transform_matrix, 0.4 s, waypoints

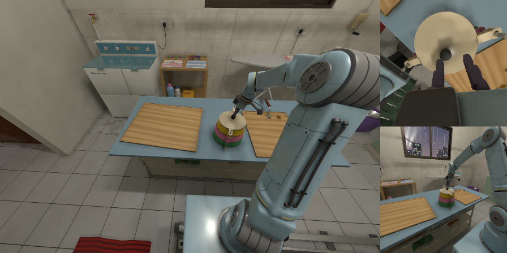R 552 -38 214, 10 18 -98, 91 -42 2, 35. Base. Camera 19 188 675, 67 3 -74, 4 -100 0
matrix: 0.407 0.908 0.104 0.552 0.890 -0.419 0.177 -0.038 0.205 0.021 -0.979 0.214; gripper: 0.035
base: 0.000 0.000 0.000

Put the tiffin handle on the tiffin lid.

matrix: 0.735 0.621 0.274 0.602 0.604 -0.782 0.152 -0.037 0.309 0.054 -0.950 0.215
